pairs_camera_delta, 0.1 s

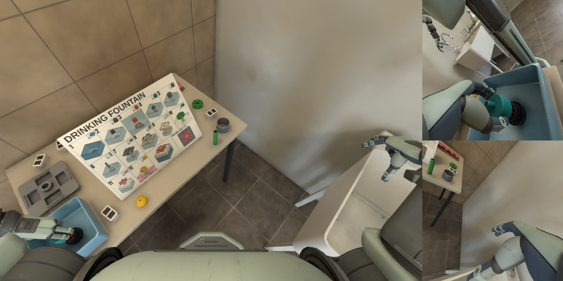R 445 54 489, 0 54 84, 0 -84 54, 81, tips 13 -11 103, 20 89 104, 5 90 105, -8 34 56. L -464 285 550, -1 54 84, -100 0 -1, 39, tips 12 -14 104, 20 -66 105, 5 -66 105, -9 -36 47. Base. Head 0 57. Camera 701, 0 -54 -84

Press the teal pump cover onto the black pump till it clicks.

R: position x=+0 y=+0 z=+0 rotation rx=+0.0 ry=-0.1 rz=+0.0 thumb thumb_x=+0 thumb_y=+0 thumb_z=+0 index index_x=+0 index_y=+0 index_z=+0 middle middle_x=+0 middle_y=+0 middle_z=+0 ring ring_x=+0 ring_y=+0 ring_z=+0 | L: position x=+0 y=+0 z=+0 grip=-15 thumb thumb_x=+2 thumb_y=-21 thumb_z=-5 index index_x=-1 index_y=+11 index_z=-2 middle middle_x=+0 middle_y=+10 middle_z=-2 ring ring_x=+0 ring_y=+0 ring_z=+0 | base forward=+0 left=+0 turn_left=+0.0 | head pan=-0.1 tilt=+0.0
